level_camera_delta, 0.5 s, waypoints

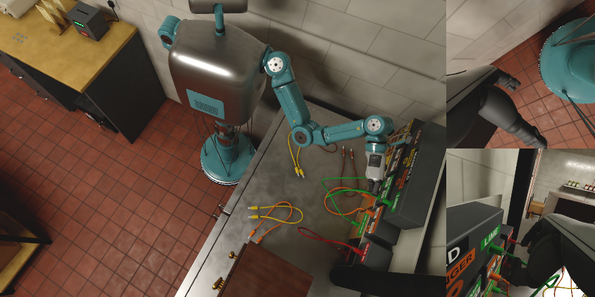R 489 918 223, 32 82 -48, -55 -26 -80, 15, tips 17 26 107, 17 68 108, 6 43 74. L -225 1624 971, -27 66 -70, -12 -75 -65, 96, tips 15 12 123, 21 -106 124, 4 -106 125. Base. Camera 2282, -4 92 39, 100 5 0

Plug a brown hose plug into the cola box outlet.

R495499568504463498521t497484508i498516509m500500500 L500500501m500500500 B500500500
